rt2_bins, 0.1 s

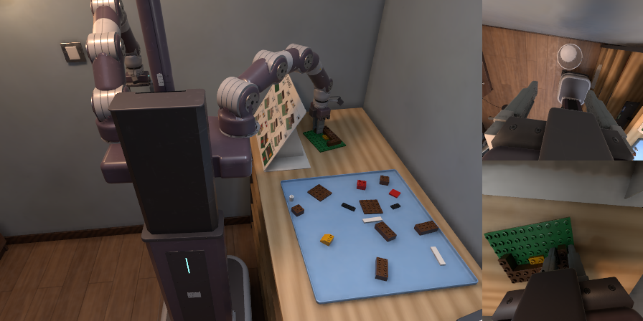R 441 -548 24, -1 0 -100, 95 30 0, 23. L 477 225 196, 0 0 -100, 0 -100 0, 94. Base. Camera -867 -187 886, 79 0 -62, -3 -100 -4

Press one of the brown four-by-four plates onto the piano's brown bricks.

0 127 128 136 128 128 128 191 128 128 128 128 128 128 0 128 128 128
